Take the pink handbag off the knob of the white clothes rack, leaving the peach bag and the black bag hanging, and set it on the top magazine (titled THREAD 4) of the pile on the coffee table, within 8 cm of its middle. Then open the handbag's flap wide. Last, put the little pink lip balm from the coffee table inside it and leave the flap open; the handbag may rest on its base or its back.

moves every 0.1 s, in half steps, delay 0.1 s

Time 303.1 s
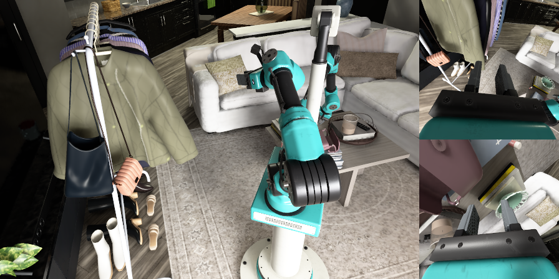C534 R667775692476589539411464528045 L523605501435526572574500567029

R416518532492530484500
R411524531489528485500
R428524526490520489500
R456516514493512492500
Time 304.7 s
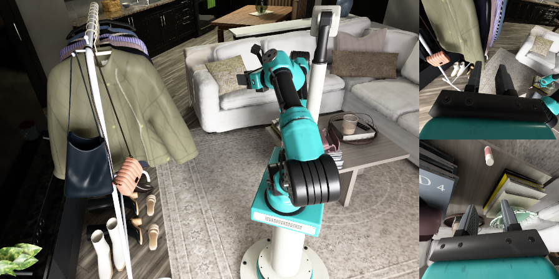C534 R623795708522594525429498571045 L523605501435526572574500567029

R498572501
R500554500
R500530500
R500512500
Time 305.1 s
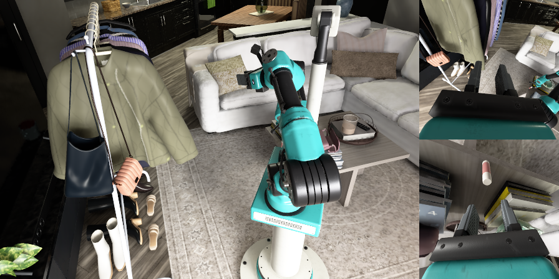C534 R620810709525594523431500573045 L523605501435526572574500567029

hold
hold
R500502500
R497520499
R494538496
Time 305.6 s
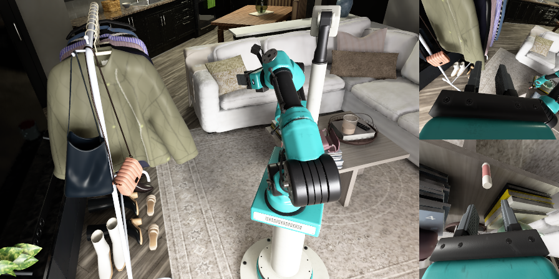C534 R620811709525594524431500573045 L523605501435526572574500567029

R494542496
R495538497
R497534499
R497532499
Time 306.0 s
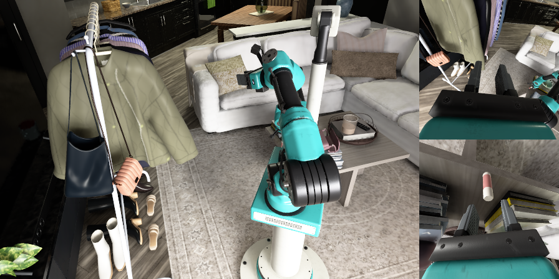C534 R619819708525594523431500573045 L523605501435526572574500567029

R500528500
R500524500
R500514500
hold
